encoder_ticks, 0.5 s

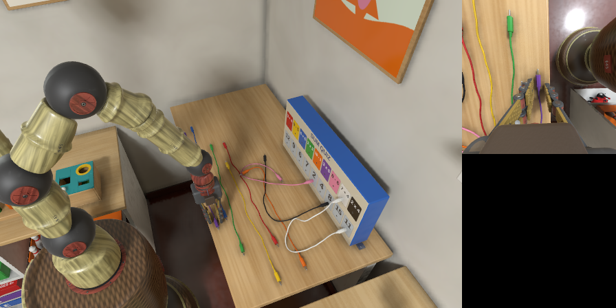R joints -4 -1 41 114 -13 25 116, 432 5 23, 3 -9 -100, -98 17 -5, 24. Torso joints 72. Camera 242 -584 989, 29 62 -72, 88 -48 -6
2001,2035,2510,3347,1905,2333,3364,24,72

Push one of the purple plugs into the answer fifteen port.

2001,2039,2517,3345,1899,2320,3370,0,72
